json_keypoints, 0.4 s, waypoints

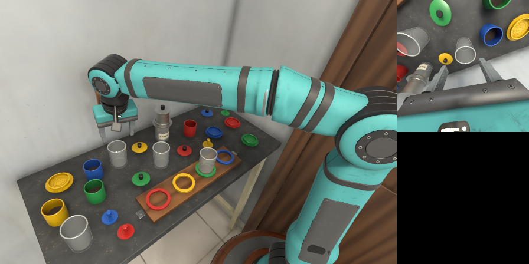R 590 394 138, 20 0 -98, 0 100 0, 74. Camera 32 492 613, 62 -46 -63, -51 -85 12
{"arm": {"points": [566.6, 394.4, 255.5, 589.9, 347.2, 137.8, 590.1, 441.3, 137.8]}}

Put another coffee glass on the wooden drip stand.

{"arm": {"points": [573.9, 401.7, 192.1, 595.0, 355.0, 73.7, 595.2, 449.2, 74.1]}}
